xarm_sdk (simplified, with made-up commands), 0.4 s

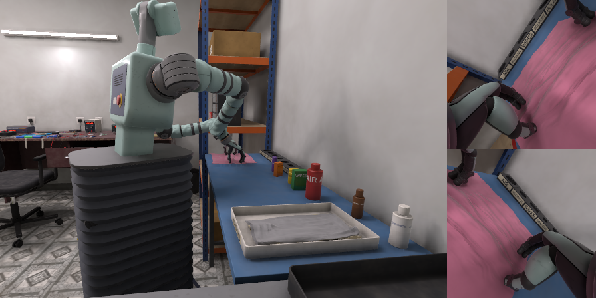R 502 31 12, 0 -1 -100, 89 -46 1, 43, tips 13 10 104, 18 64 105, 4 67 105. L 593 201 13, 8 11 -99, -89 46 -2, 37, tips 12 -16 104, 18 -65 105, 3 -66 105. Base. Camera -243 -903 308, 57 80 -19, 82 -58 1
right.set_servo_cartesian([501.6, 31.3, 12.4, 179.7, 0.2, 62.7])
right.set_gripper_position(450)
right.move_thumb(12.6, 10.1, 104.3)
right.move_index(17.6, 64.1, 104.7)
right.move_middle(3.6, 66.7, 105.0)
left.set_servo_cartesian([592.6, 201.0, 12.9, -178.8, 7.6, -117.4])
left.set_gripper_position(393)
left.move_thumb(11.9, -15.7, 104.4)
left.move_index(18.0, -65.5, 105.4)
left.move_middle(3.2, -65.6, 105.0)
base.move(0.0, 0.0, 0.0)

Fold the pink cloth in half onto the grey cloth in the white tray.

right.set_servo_cartesian([502.0, 30.8, 8.8, 179.5, 0.3, 62.7])
right.set_gripper_position(188)
right.move_thumb(13.7, 27.0, 102.2)
right.move_index(17.6, 54.7, 104.1)
right.move_middle(3.7, 60.2, 104.4)
left.set_servo_cartesian([592.9, 201.5, 9.7, -178.7, 7.5, -117.4])
left.set_gripper_position(162)
left.move_thumb(13.7, -29.3, 102.4)
left.move_index(17.9, -55.4, 103.4)
left.move_middle(3.3, -59.4, 104.0)
